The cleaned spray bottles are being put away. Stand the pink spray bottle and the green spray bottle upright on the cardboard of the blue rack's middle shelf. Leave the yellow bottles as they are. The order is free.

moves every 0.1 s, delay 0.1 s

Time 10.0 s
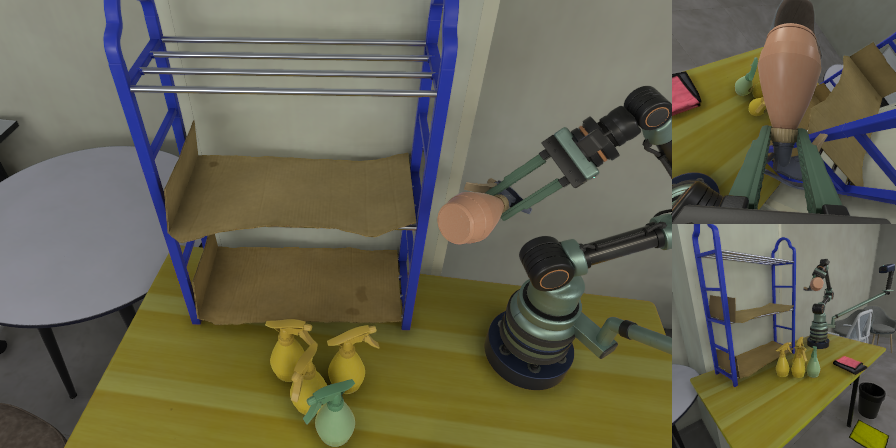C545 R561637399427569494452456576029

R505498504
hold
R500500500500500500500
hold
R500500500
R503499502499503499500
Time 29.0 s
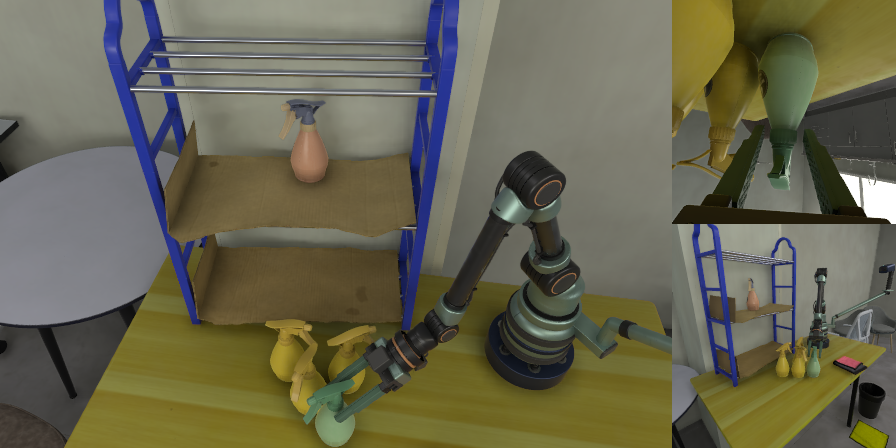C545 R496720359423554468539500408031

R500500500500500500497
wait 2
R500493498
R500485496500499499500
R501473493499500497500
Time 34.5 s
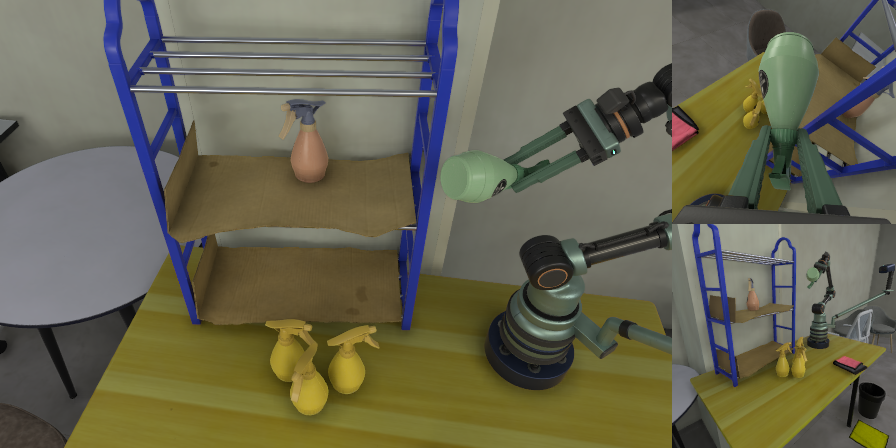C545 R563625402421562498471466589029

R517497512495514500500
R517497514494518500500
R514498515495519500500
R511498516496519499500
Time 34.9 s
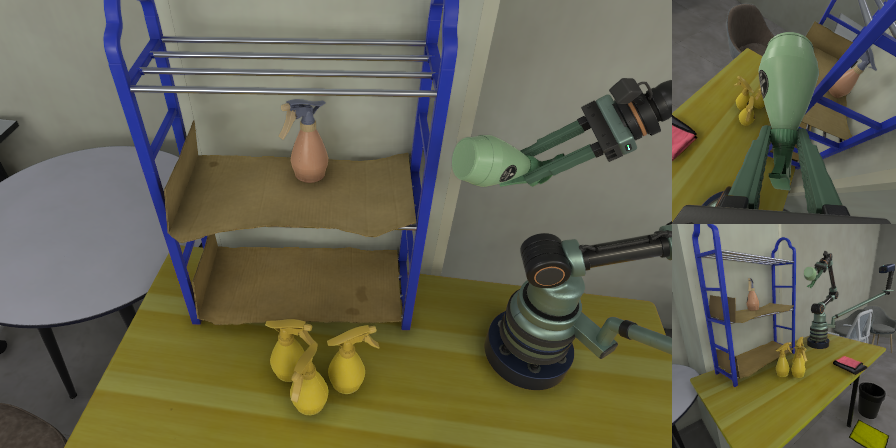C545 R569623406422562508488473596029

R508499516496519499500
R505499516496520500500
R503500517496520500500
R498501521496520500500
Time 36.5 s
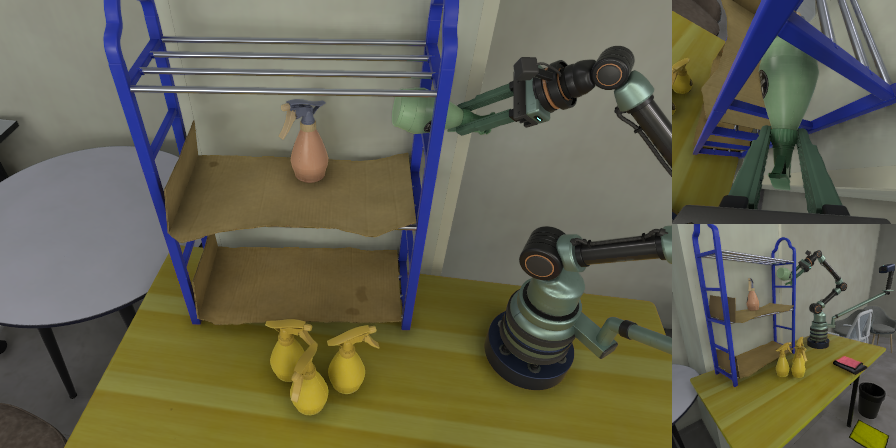C545 R549621437433560543507447585029

R488496504515489496500
R489496503515489496500
R489497502516488496500
R489498501516488497500
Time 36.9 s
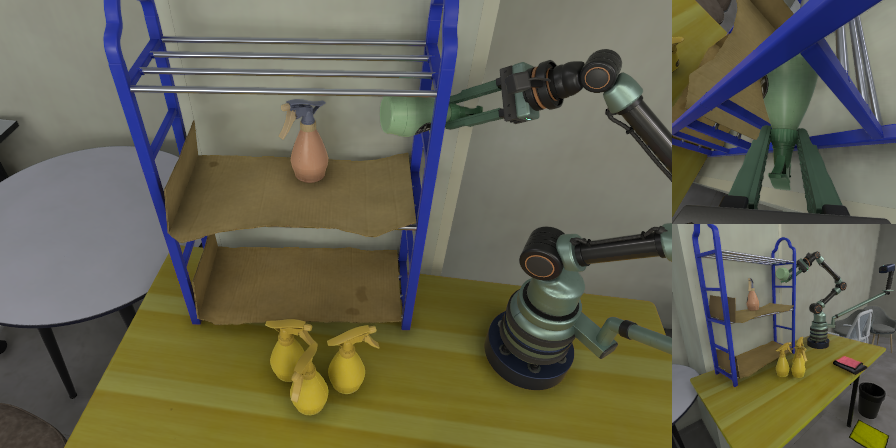C545 R544620439429555544490430570029

R490498500516489497500
R490499499516489496500
R491500499516489496500
R491500498516489496500
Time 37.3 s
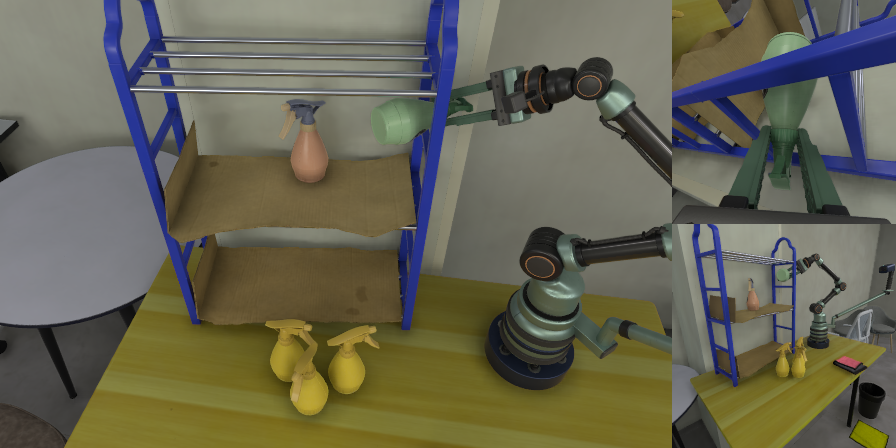C545 R539619439424548544475417549029

R491500498516490496500
R492500498516490496500
R492501498517490496500
R493501499517491496500
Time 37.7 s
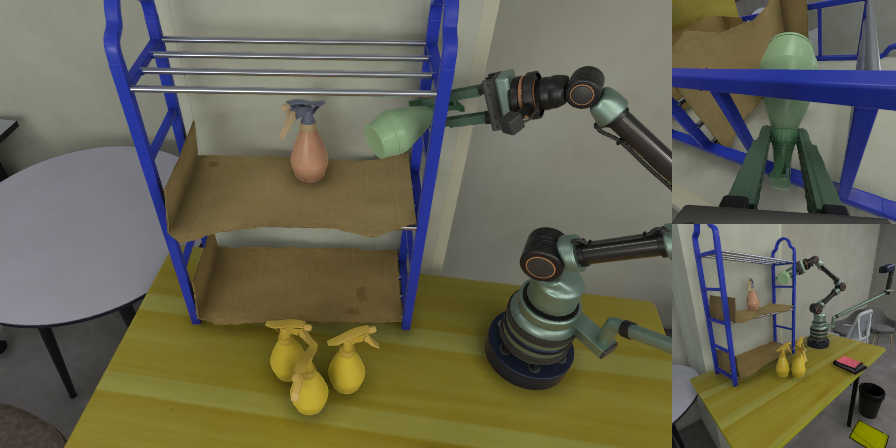C545 R536619438420543543464410524029

R493501500517491496500
R493501501517492495500
R494502502518492495500
R494502503518493495500
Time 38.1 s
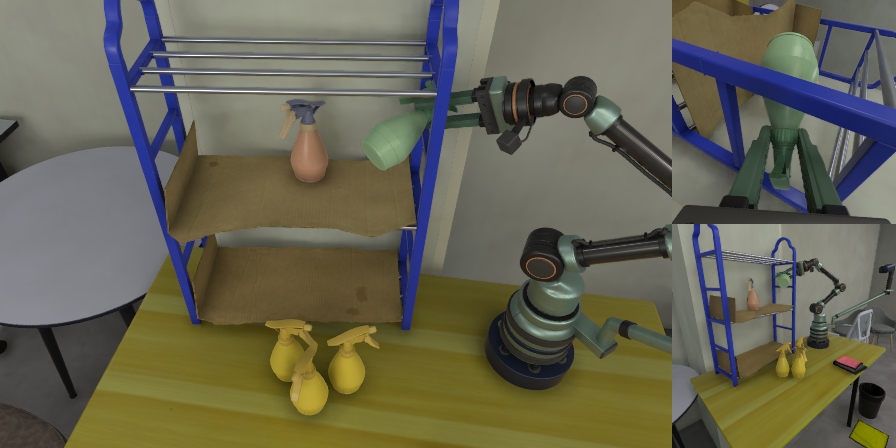C545 R533620438417538542457410496029

R494502505518494495500
R494503507518495494500
R494503509518495493500
R494504511518496493500
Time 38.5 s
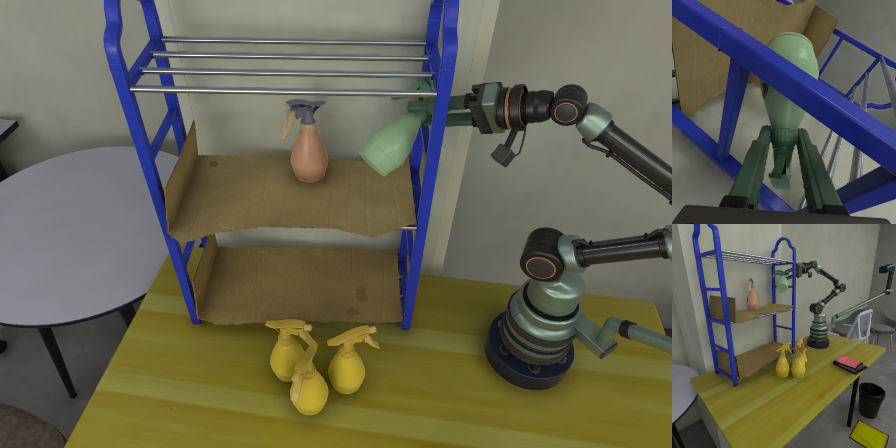C545 R530621440416533543452418469029

R493505513517497492500
R492506514517497491500
R491506515517496490500
R489508515517496490500
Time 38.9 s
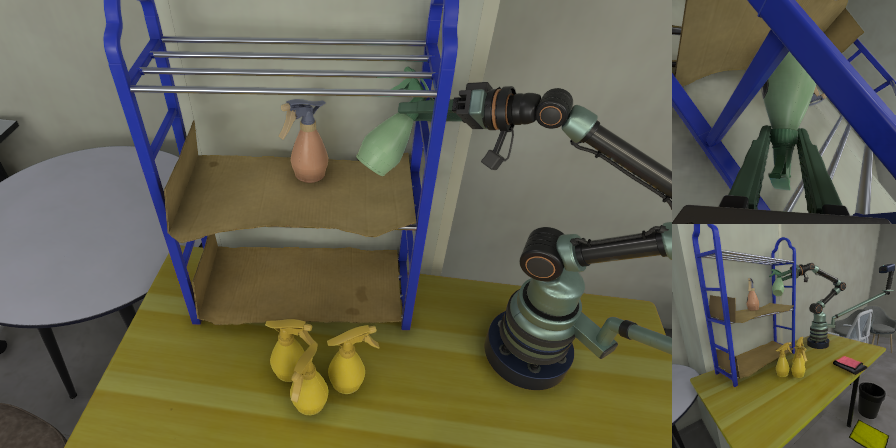C545 R527623445417531547445435447029

R487509514516495489500
R485511512515495488500
R483512510513494488500
R482514506512493487500
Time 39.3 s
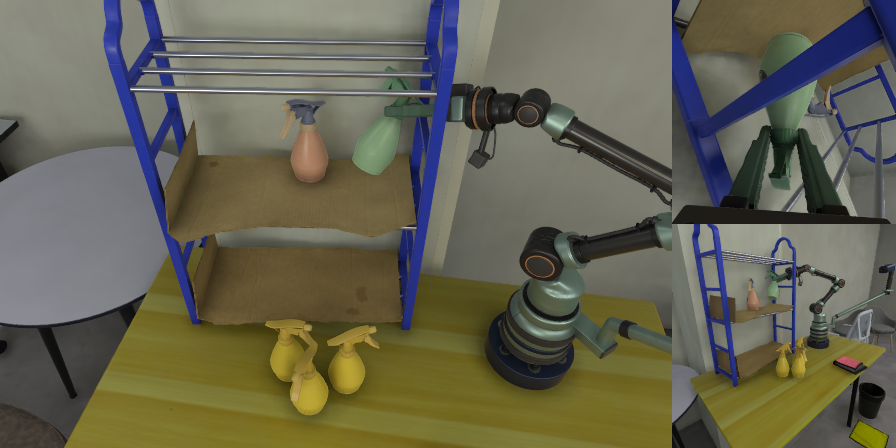C545 R522627451419534548441459430029

R481515503511491486500
R480513500510490486500
R480512497509490486500
R480511494507490486500
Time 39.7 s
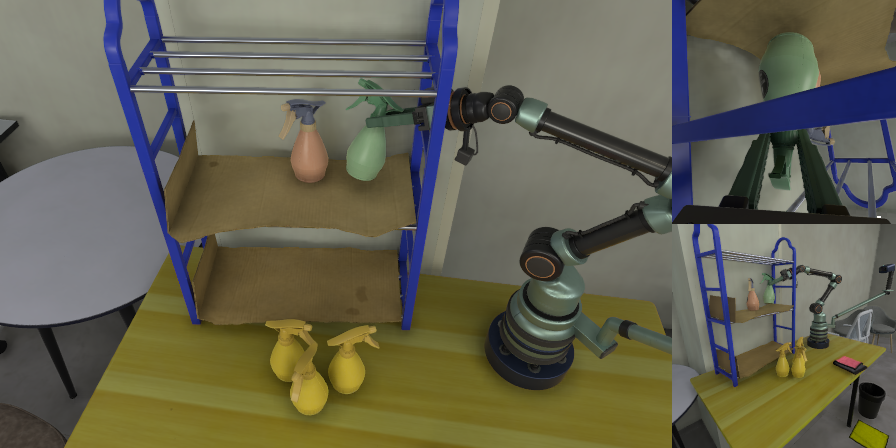C545 R514632453421542545445482419029

R482511493505490487500
R487510494504493491500
R492509496502496495500
R496505498501498498500
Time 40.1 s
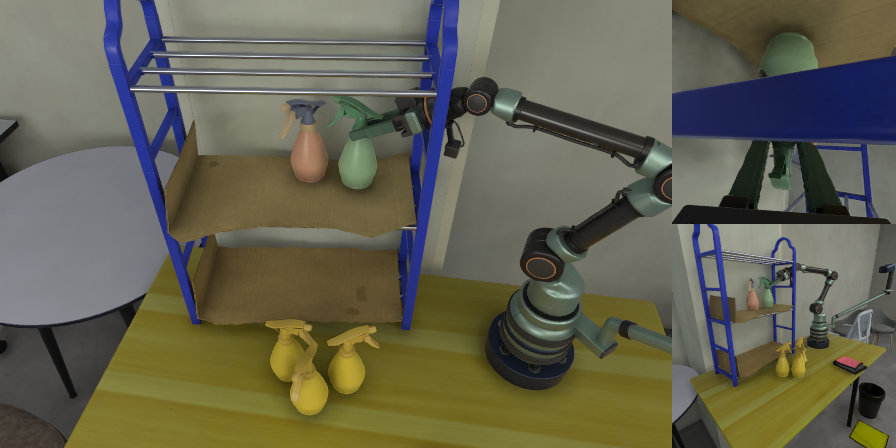C545 R507637451424553538455499411029

R499502499
hold
hold
R500500500500500500512
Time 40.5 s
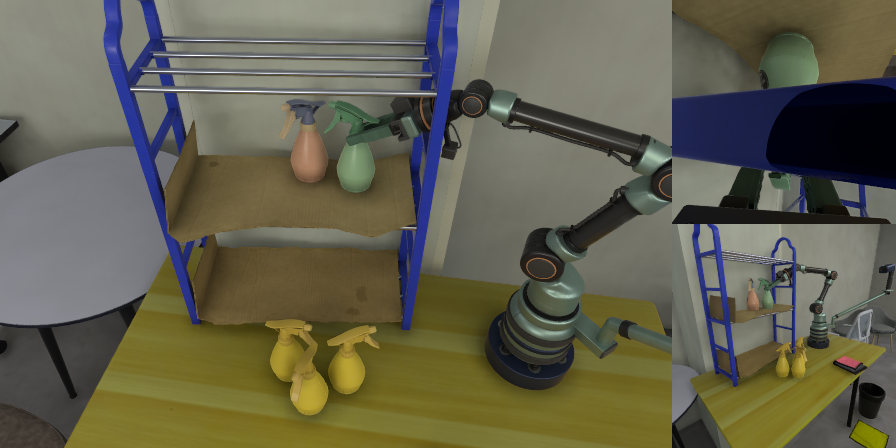C545 R506639450424554537456500410029

hold
hold
hold
R501499500
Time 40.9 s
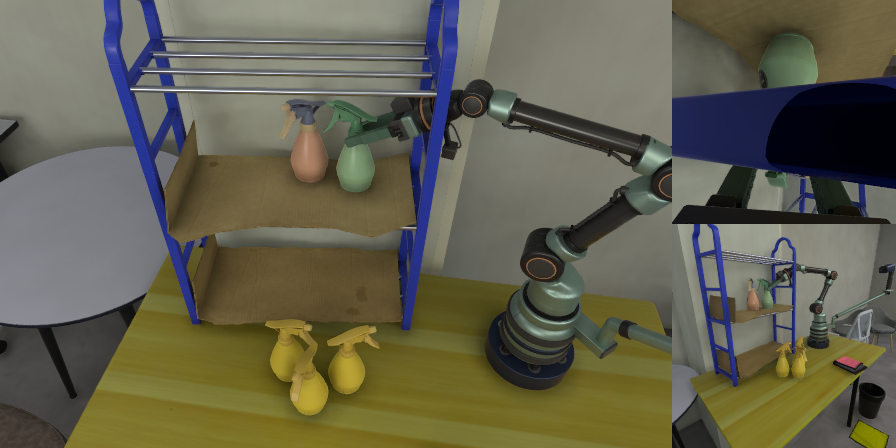C545 R506639450424554537456500410041

R506497497
R513495495
R520493493501500500500
R525491493502500500500
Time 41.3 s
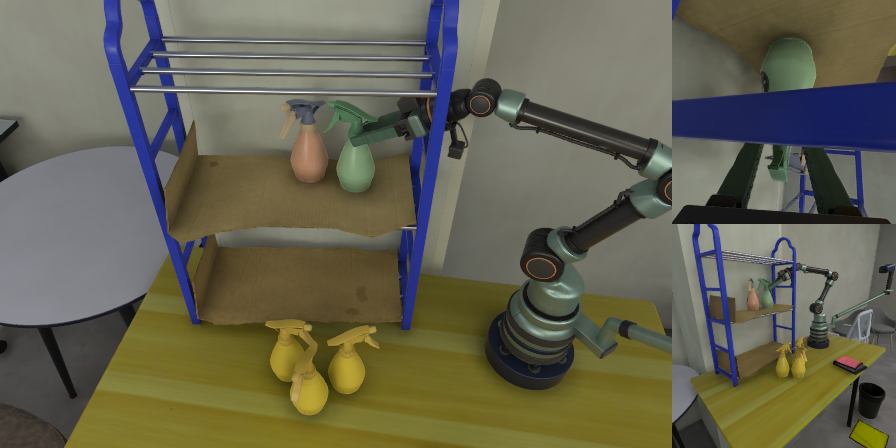C545 R509637449424553537456501410041

R529489495502502501500
R532487498502503502500
R536481500503505503500
R540476498503505504500
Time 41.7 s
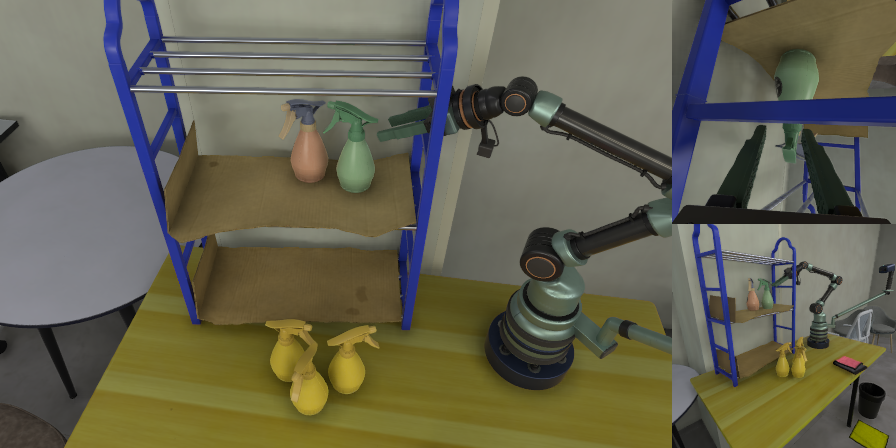C545 R522632447424550541453503412041

R542476489503504505500
R543479478502502506500
R541486470501499505500
R537492468500497503500
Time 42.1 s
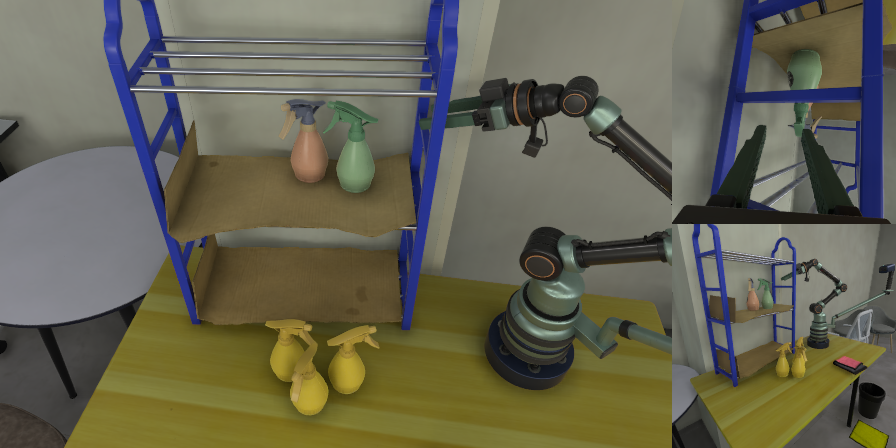C545 R539622440422542547449502414041

R527497474499497502500
R517498482499497501500
R507500491
hold
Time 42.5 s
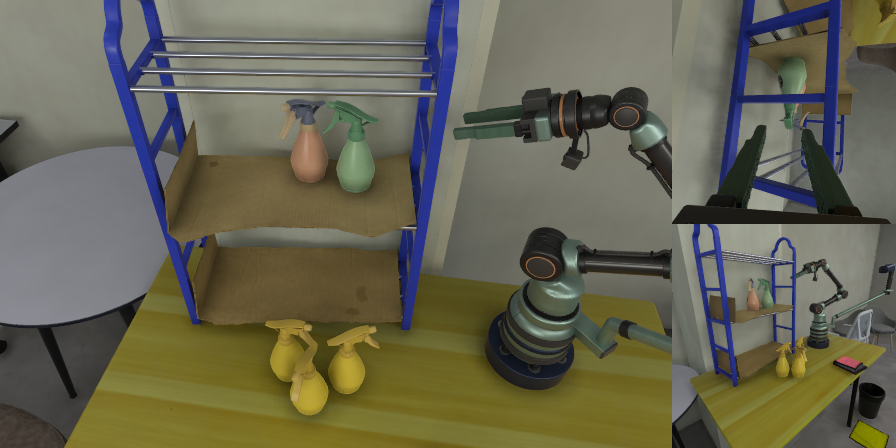C545 R549621431419540543453500412041

hold
hold
R500499500500500500539
hold
R500500500
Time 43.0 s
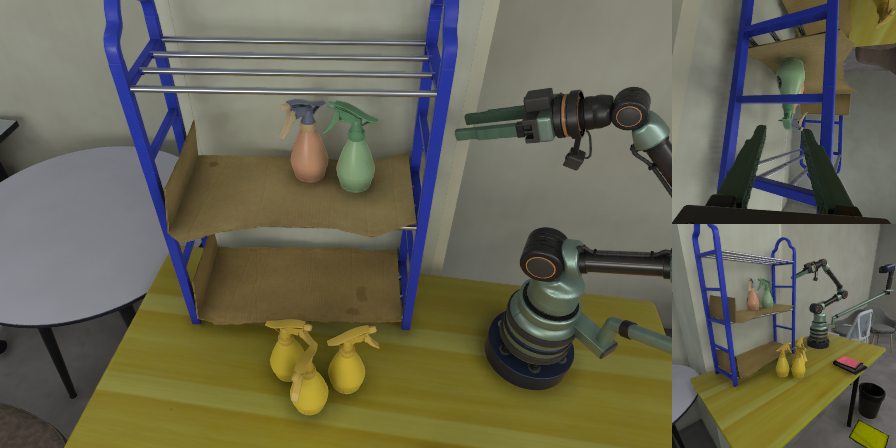C545 R550621431419541543453500412041

hold
hold
hold
hold
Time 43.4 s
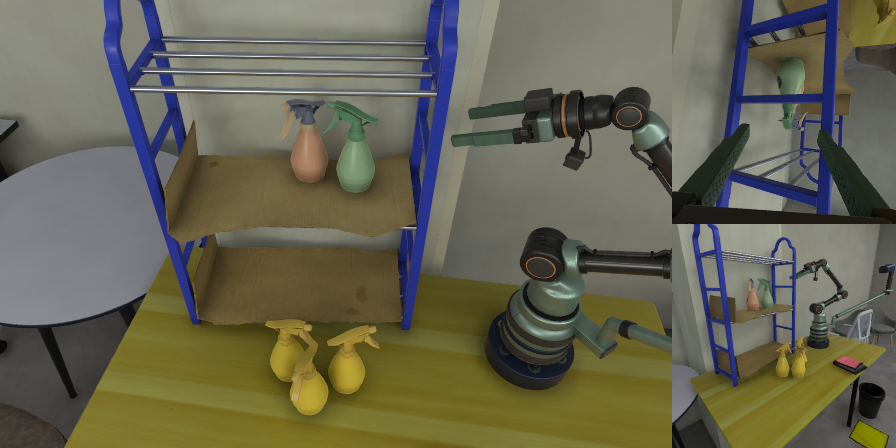C545 R549621431419541543453500412080

hold
hold
hold
hold
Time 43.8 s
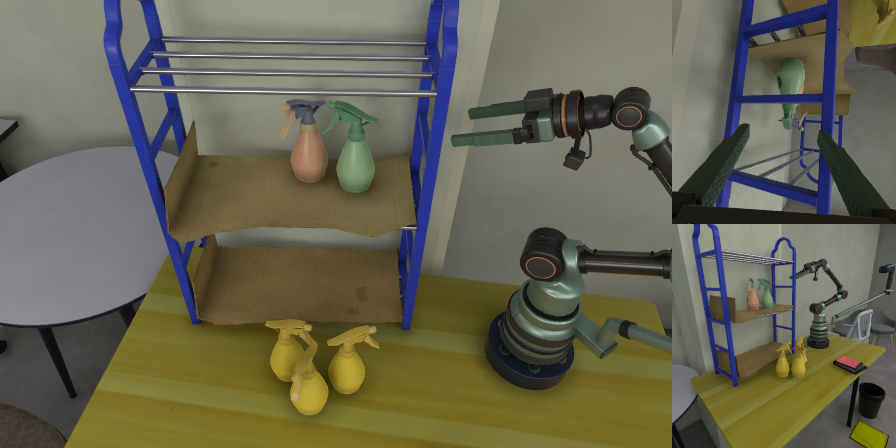C545 R549621431419541543453500412080

hold
hold
hold
hold
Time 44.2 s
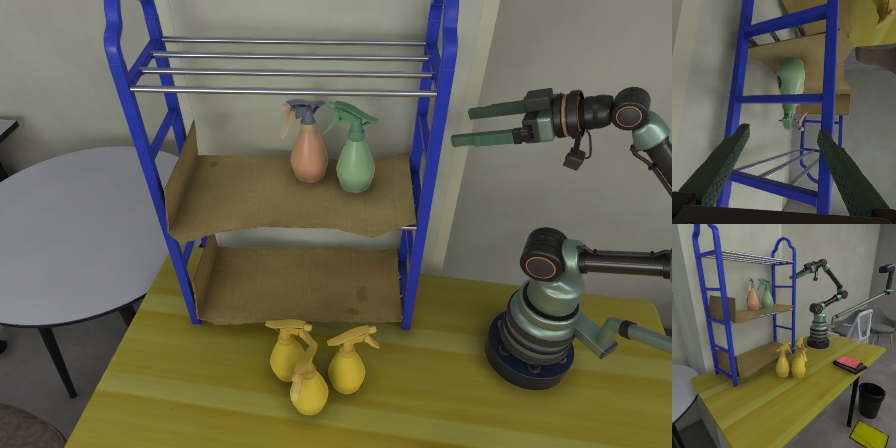C545 R549621431419541543453500412080

done
